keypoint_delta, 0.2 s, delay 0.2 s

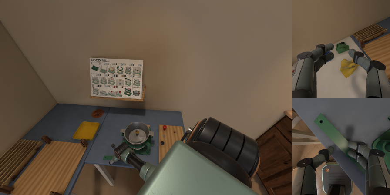R -219 869 338, -34 92 17, 67 11 73, 30, tips 0 -25 145, 12 23 147, -12 23 147. L -585 532 -56, -91 34 24, 36 39 85, 32, tips 0 25 145, 12 -24 147, -12 -24 147. Base. Head -48 40. Camera 896, 0 64 77, 100 0 0

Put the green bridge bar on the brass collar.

R485502505501501491507503497i500500500m500502501 L499500501503502503499499496t500501500i500500500m500499500 B500500500
